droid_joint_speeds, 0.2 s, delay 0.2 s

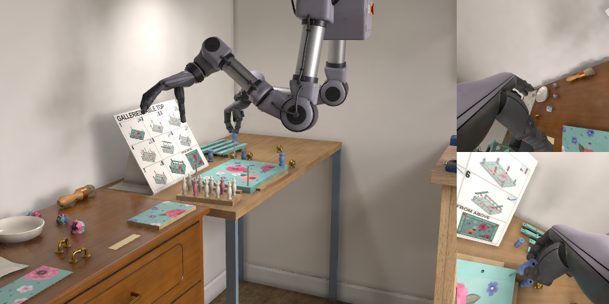R joints -5 6 99 -15 -64 35, 446 -358 147, -1 -2 -100, 86 -51 0, 13, tips 15 31 124, 21 58 125, 5 60 125, -12 43 56, -28 40 51. L joints 0 8 130 155 87 -164, 466 288 316, 12 34 -93, -88 -40 -26, 96, tips 15 12 123, 26 -105 124, 5 -106 125, -16 -106 122, -40 -102 103. Torso joints 667. Base. Camera -216 1869 604, 29 -93 -23, -96 -29 -1

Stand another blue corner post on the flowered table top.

[0.00, -0.02, -0.07, -0.04, 0.03, 0.01, 1.00, 0.000, 0.000, 0.000, 0.000, 0.000, 0.000, 0.000, 0.000, 0.000, 0.000, 0.000, 0.000, 0.000, 0.000, 0.000, 0.00, 0.00, 0.00, 0.00, 0.00, 0.00, 0.00, 0.000, 0.000, 0.000, 0.000, 0.000, 0.000, 0.000, 0.000, 0.000, 0.000, 0.000, 0.000, 0.000, 0.000, 0.000, 0.000, 0.000, 0.000, 0.00]
